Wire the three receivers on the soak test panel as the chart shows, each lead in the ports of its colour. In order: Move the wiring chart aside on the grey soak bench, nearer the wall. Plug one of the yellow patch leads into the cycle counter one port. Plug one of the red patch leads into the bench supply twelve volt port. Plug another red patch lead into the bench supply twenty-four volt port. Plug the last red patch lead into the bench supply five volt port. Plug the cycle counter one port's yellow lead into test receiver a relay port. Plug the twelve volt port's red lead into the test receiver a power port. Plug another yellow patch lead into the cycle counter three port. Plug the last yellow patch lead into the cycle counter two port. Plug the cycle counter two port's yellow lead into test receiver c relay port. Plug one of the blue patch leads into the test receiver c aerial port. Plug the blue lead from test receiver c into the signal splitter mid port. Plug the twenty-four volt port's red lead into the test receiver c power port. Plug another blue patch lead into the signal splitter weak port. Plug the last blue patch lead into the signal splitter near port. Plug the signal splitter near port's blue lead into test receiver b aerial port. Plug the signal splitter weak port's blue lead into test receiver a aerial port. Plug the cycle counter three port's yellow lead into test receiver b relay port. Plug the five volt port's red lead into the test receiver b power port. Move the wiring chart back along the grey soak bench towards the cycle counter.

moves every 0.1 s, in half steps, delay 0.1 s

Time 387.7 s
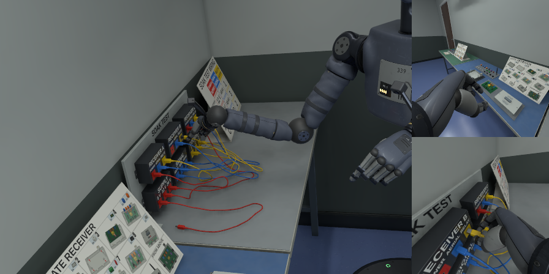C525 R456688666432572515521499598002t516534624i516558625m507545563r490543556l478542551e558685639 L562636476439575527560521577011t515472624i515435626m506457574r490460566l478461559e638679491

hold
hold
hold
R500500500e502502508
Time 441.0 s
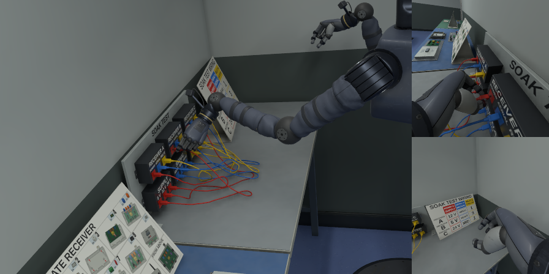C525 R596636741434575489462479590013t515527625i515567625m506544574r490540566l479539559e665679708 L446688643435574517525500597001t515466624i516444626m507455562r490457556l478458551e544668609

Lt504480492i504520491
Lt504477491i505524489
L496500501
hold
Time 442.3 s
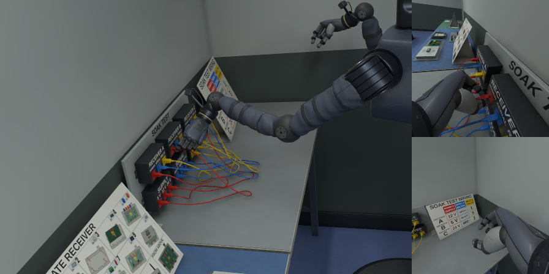C525 R597636741434575489462479590013t515527625i515567625m506544574r490540566l479539559e665679708 L446688644435574516523500597000t515465624i516444625m507455562r490457556l478458551e543667610

L491502504502496500500
hold
hold
hold
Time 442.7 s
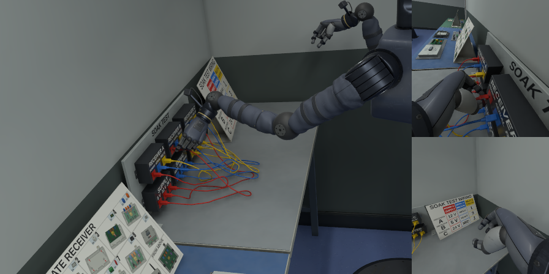C525 R597636741434575489462479590013t515527625i515567625m506544574r490540566l479539559e665679708 L446688644435574515521498598000t514465624i516444626m507455562r490457556l478458551e542665611

L489502505500498500500t507474489i506527487
L487502505t507472487i506529485
L484502504502502502500t507471487
L484502502502504502500i506530484
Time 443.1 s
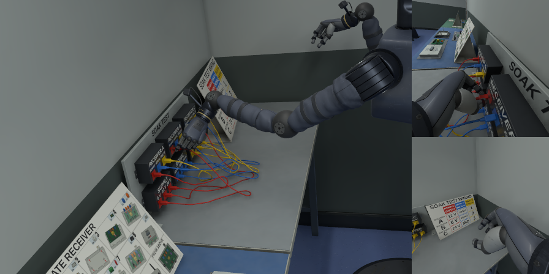C525 R597636741434575489462479590013t515527625i515567625m506544574r490540566l479539559e665679708 L445687644435575514520498598000t514464624i516444626m507455562r490457556l478458551e542664612

L484502504502496500500
L485504507500488500500t508472487
L486506509500488502500
L489506507500494502500
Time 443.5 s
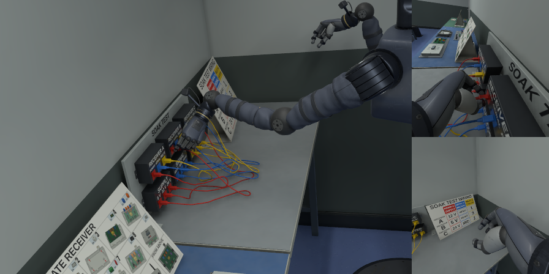C525 R597636741434575489462479590013t515527625i515567625m506544574r490540566l479539559e665679708 L444688644434575512515498599000t514464623i516444626m507455562r490457556l478458551e541661613

L488504503500506500500
L487504499500516500500
L488504501502510500500
L488502503500498502500
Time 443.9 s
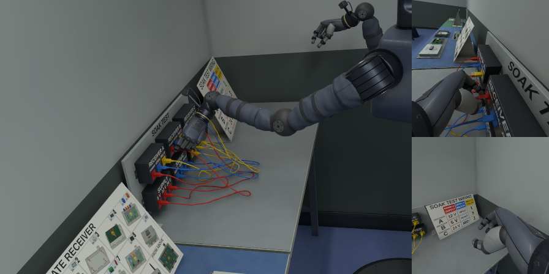C525 R597636741434575489462479590013t515527625i515567625m506544574r490540566l479539559e665679708 L444688644435575515520498598000t514463623i516443626m507455562r490457556l478458551e541662612

hold
L489502505
hold
hold
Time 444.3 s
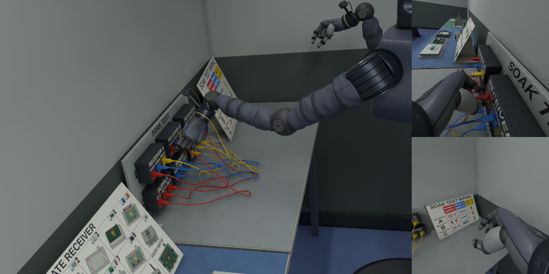C525 R597636741434575489462479590013t515527625i515567625m506544574r490540566l479539559e665679708 L444688644434574513518498598000t514463623i516443626m507455562r490457556l478458551e541662613

L496500501t509473488
L504500499
L504500499
L500498500t506479491i504523489
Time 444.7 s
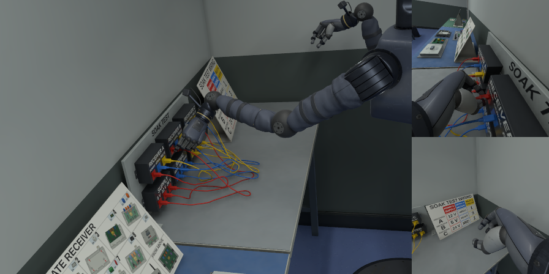C525 R596636741435575489462479590013t515527625i515567625m506544574r490540566l479539559e665679708 L445688644434574514518498598000t515464624i516443626m507455562r490457556l478458551e542663612

Lt502493498i501508497
Lt500501500i500499500
Lt500502500i500498500
L500500500t500503500i500497500
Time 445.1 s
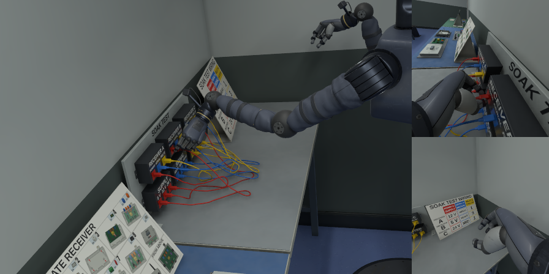C525 R596636741435575489462479590013t515527625i515567625m506544574r490540566l479539559e665679708 L445688644434574514518498598002t515465624i516441626m507455562r490457556l478458551e542663612

Lt500504500i499497500
Lt500505500i499494499m500501505r500502504l501502502
Li499496499l500501503
Lm499501508r500502507l501502506
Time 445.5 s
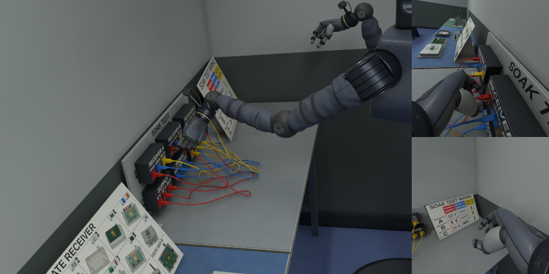C525 R596636741435575489462479590013t515527625i515567625m506544574r490540566l479539559e665679708 L445688644434574514518498598009t515470624i516437625m507456565r490458558l478459552e542663612

Lr500500504l500501504
Lt500500501m500499504r500500502
Lm500500502r500500502l500500502
Lm500500502
Lm500500502r500500502
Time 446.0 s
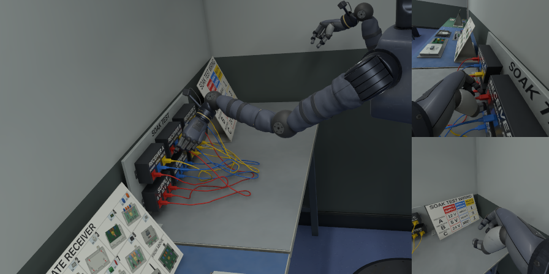C525 R596636741435575489462479590013t515527625i515567625m506544574r490540566l479539559e665679708 L445688644434574514518498598011t515471624i515435625m506456571r490459563l478461557e542663612

Lm500500502r500500502l500500501
L502496500
L509480496r500501501l501500501
L518460490500504500500
L527440475500512500500
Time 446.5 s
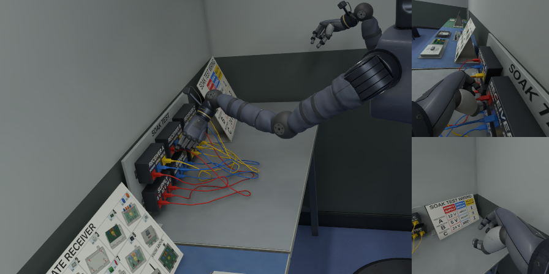C525 R596636741435575489462479590013t515527625i515567625m506544574r490540566l479539559e665679708 L446685644434574514519498598010t515471625i515435625m506457574r490460566l479461559e542664612

L527432455500518500500
L515448429498522500500
L500472410498522500500e498544416
L490492400498522500500
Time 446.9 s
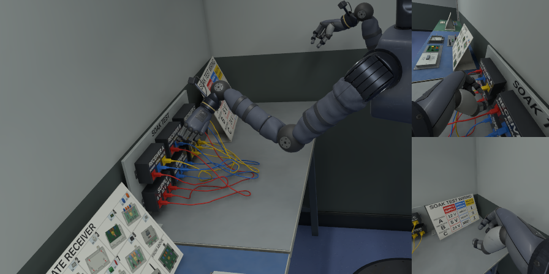C525 R596636741435575489461479590013t515527625i515567625m506544574r490540566l479539559e665679708 L450674635436574521530498595010t515471625i515435625m506457574r490460566l479461559e545673603

L485500397498522500500
L483502399498520500500
L484500403498518500500
L487502417
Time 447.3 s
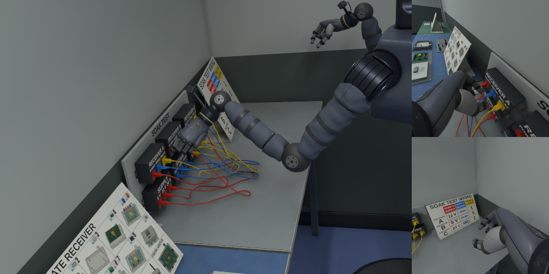C525 R596636741435575489461479590013t515527625i515567625m506544574r490540566l479539559e665679708 L447673612441574531546500589010t515471625i515435625m506457574r490460566l479461559e545680584

L492502436
L494500464500500502500
hold
L500500500500500500500
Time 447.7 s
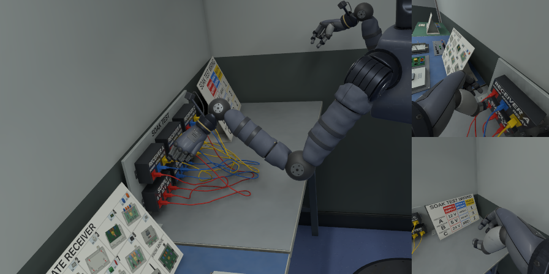C525 R596636741435575489462479590013t515527625i515567625m506544574r490540566l479539559e665679708 L446673600441574533549500587010t515471625i515435625m506457574r490460566l479461559e546682574

hold
L503500503
L515492511500504500500e501502496
L529480520498508500500e505504493
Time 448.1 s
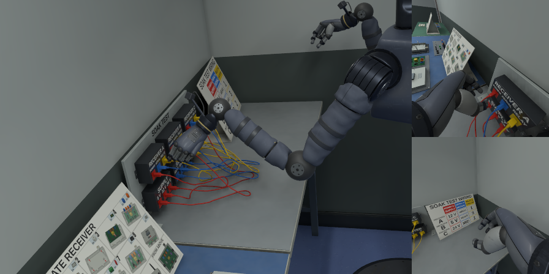C525 R596636741435575489462479590013t515527625i515567625m506544574r490540566l479539559e665679708 L446673601442574533549500587010t515471625i515435625m506457574r490460566l479461559e546683574

L538474524496520501500
L543472527497532503500
L543470527497536503500
L543470525495536503500
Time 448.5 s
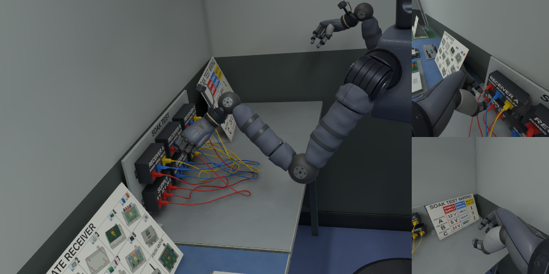C525 R596636741435575489462479590013t515527625i515567625m506544574r490540566l479539559e665679708 L453668606446574539561502579010t515471625i515435625m506457574r490460566l479461559e547684571

L543470527495538503500
L543472527497538503500
L541470528497536503500
L541470528497536503500e496494474
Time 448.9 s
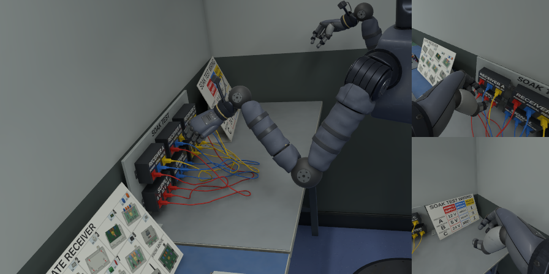C525 R596636741435575489461479590013t515527625i515567625m506544574r490540566l479539559e665679708 L464661613458575551582507557010t515471625i515435625m506457574r490460566l479461559e549685566

L542472530497538505500
L542472530497538505500
L541470528497538505500
L541470528499538504500
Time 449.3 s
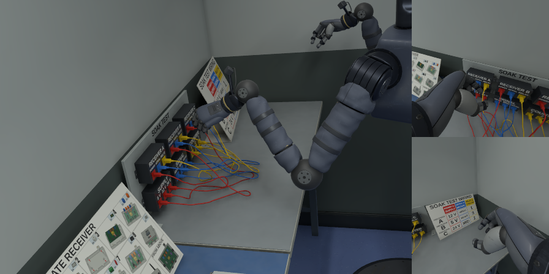C525 R596636741435575489462479590013t515527625i515567625m506544574r490540566l479539559e665679707 L474655620470575559594511533010t515471625i515435625m506457574r490460566l479461559e548684562

L542470530499536504500
L542472530499536504500
L542470530499538506500
L542470530499538506500
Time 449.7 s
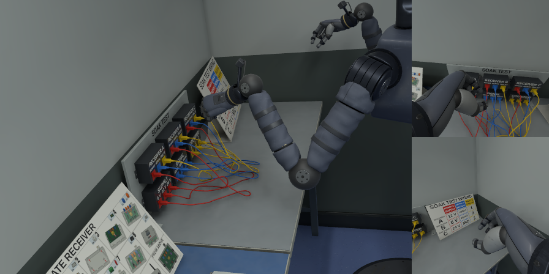C525 R596636741435575489462479590013t515527625i515567625m506544574r490540566l479539559e665679707 L483649626485575564599515506010t515471625i515435625m506457574r490460566l479461559e546682560

L542470530499536506500
L542472530501536504500
L544470531501534504500
L546468533501530504500
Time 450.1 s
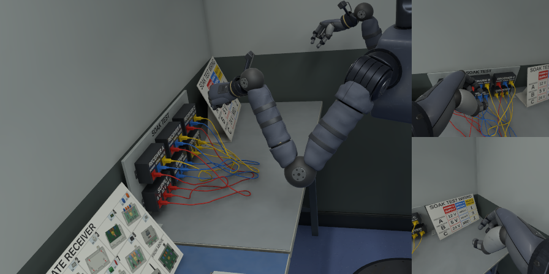C525 R596636741435575489462479590013t515527625i515567625m506544574r490540566l479539559e665679707 L493643633499575566596519480010t515471625i515435625m506457574r490460566l479461559e543680559

L548468532500520502500
L544470531
L527480519
L510494506
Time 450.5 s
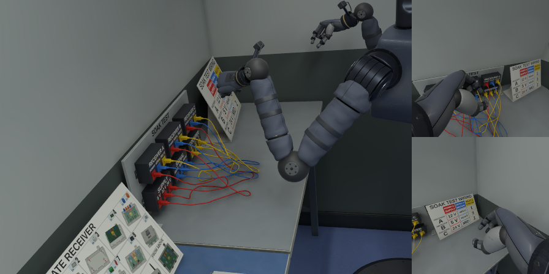C525 R596636741435575489462479590013t515527625i515567625m506544574r490540566l479539559e665679707 L503636639506575566593521468010t515471625i515435625m506457574r490460566l479461559e539676563

hold
hold
hold
hold
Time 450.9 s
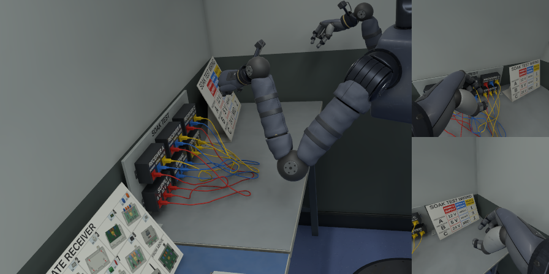C525 R596636741435575489462479590013t515527625i515567625m506544574r490540566l479539559e665679707 L503636639506575566593520469010t515471625i515435625m506457574r490460566l479461559e539676564

Rt500499500i500501501m500500501
Rt500491501i500511502m499501511r500499505l500499502
Rt500477502i500524502m498509532r499501525l501497514
Rt500467500i502529500m498538547r497526550l499509538
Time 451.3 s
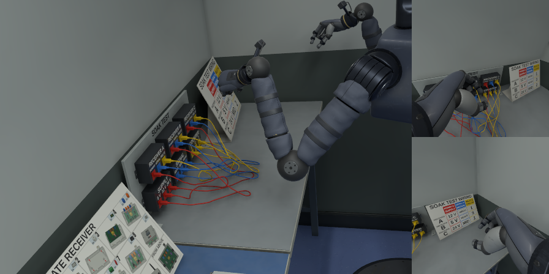C525 R596636741435575489462479590017t515525625i515570626m506543577r490540567l479539560e665679707 L503636639506575566593520469010t515471625i515435625m506457574r490460566l479461559e539676564

Rt500470497i503523497m498559537r498558549l495542546
Ri506516496m500552517r499558528l491561529
Ri504508498m501528502r500541505l492553505
Rm500509499r500518498l499523495
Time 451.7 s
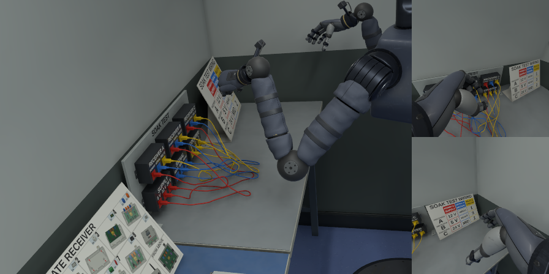C525 R596636741435575489461479590096t515489623i520604624m504601626r488595624l472587610e665679707 L503636639506575566593520469010t515471625i515435625m506457574r490460566l479461559e539676564

Rl501511495
Rm500501500 B501500502
B503500510
B507500521
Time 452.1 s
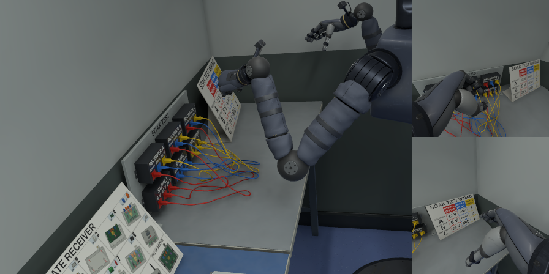C525 R596636741435575489461479590096t515488623i521605624m504606625r488606622l473602604e665679708 L503636639506575566593521469010t515471625i515435625m506457574r490460566l479461559e539676564

R496500499 L498500498 B511500533
B514501543
B516501553
R498500498 B519501561
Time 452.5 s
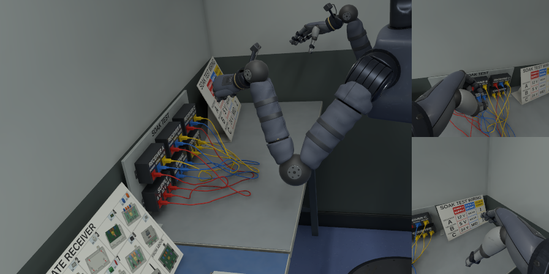C525 R577636738436575482452479585096t515488623i521605624m504606625r488606622l472603603e652679711 L495636626498575566596520479010t515471625i515435625m506457574r490460566l479461559e539676557

L500500496 B522501567
R498500498 B524502573
L498502498500498500500 B525502578
R496500498 B526502579
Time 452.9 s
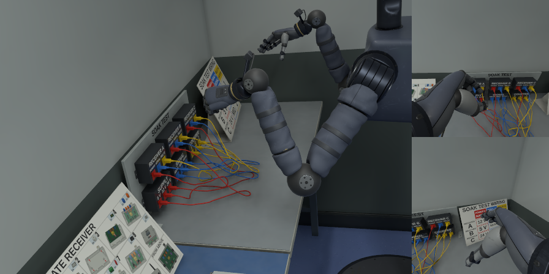C525 R542636726441575469435479573096t515488623i521605624m504606625r488606622l472603603e623679715 L486636600485575564598521499010t515471625i515435625m506457574r490460566l479461559e543676542

L500500498 B526502579
B525502579
B524502577
B523502572
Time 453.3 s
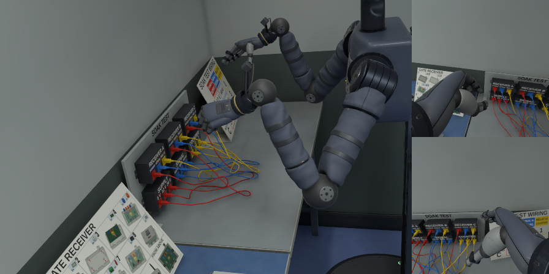C525 R506636704450575456420479556096t515488623i521605624m504606625r488606622l472603603e587679713 L481636568470575559595521523010t515471625i515435625m506457574r490460566l479461559e550676525

B522502566
B519501558
B516501550
R505498503 L503498504 B513501541
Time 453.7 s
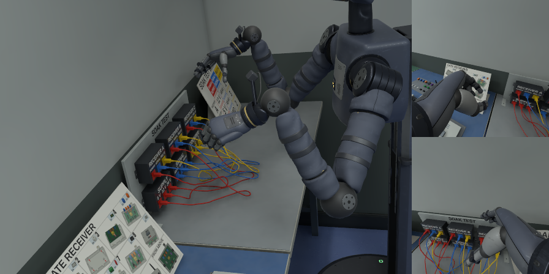C525 R484636682458575449411479541096t515488623i521605624m504606625r488606622l472603603e558679704 L483636544460575553590520539010t515471625i515435625m506457574r490460566l479461559e560676513

R505498503 B510501532
B507501520
R502500504 L501498503 B503501509
L499498504500502500500
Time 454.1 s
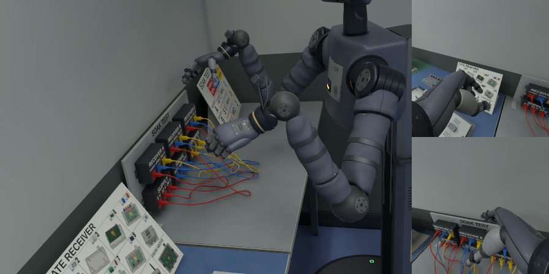C525 R473636669464575445408479532096t515488623i521605624m504606625r488606622l472603603e545679698 L485636531455575548585521548010t515471625i515435625m506457574r490460566l479461559e565676508

hold
hold
hold
R498500499
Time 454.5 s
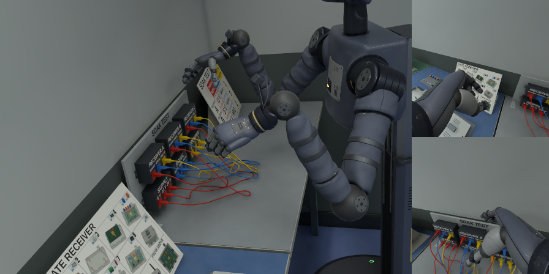C525 R474636669464575445408479532096t515488623i521605624m504606625r488606622l472603603e545679698 L485636532455575549586521547010t515471625i515435625m506457574r490460566l479461559e565676507

hold
hold
B500500500 E499500
E486500
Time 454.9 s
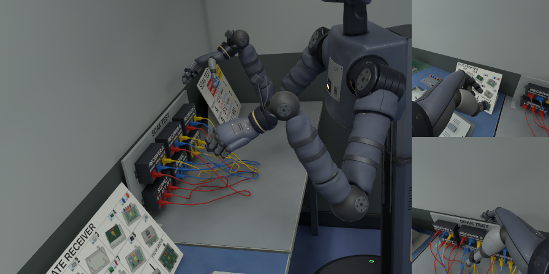C525 R473636669464575444408479532096t515488623i521605624m504606625r488606622l472603603e545679698 L485636532455575549586521547010t515471625i515435625m506457574r490460566l479461559e565676507

E460500
E426500
E394500
E370500
